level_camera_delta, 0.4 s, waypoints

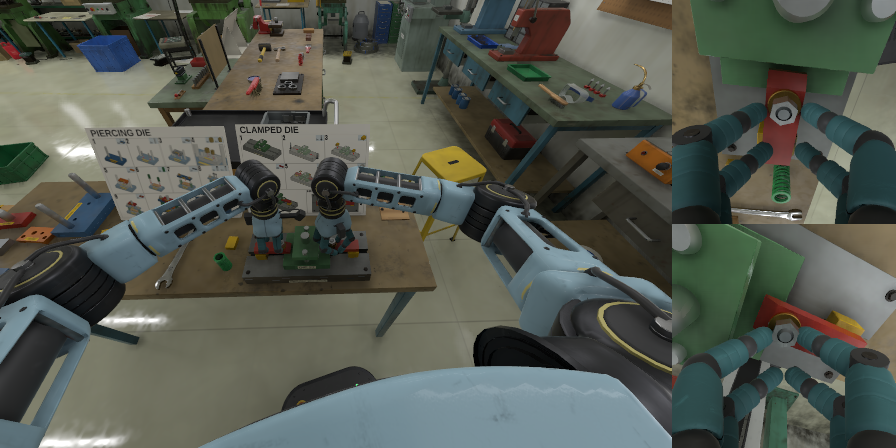R -4 519 328, 3 100 -8, 90 0 43, 16, tips 19 -16 131, 19 17 131, -19 8 129, -19 -9 129. L -173 520 337, -8 100 -1, 13 0 -99, 26, tips 19 21 131, 19 -21 131, -19 -17 130, -19 17 130. Base. Camera 624, 0 79 61, 100 0 0

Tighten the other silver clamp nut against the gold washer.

R505499506501451500509t499495500i500505500m500504500r500496500 L511500485500388500491t500495500i500504500m500501501r500499501 B500500500
